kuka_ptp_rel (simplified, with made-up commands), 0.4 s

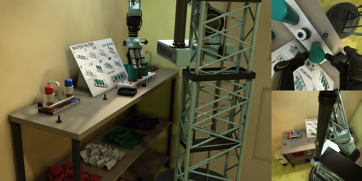R joints -78 39 -42 132 56 32 161, 406 306 985, -3 -1 -100, -99 -15 3, 52, tips 0 -39 176, 30 95 176, 0 36 178, -30 107 171. Torso joints 638. Camera -1373 762 1400, 92 -25 -30, -25 -97 3

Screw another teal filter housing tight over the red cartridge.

PTP_REL {A1 1.44, A2 -2.20, A3 2.00, A4 -0.12, A5 -5.53, A6 -1.10, A7 -11.37}
GRIP(55.6)
SET_thumb({thumb_x 0.0, thumb_y -6.0, thumb_z 0.7})
SET_middle({middle_x 0.0, middle_y 7.2, middle_z 0.5})
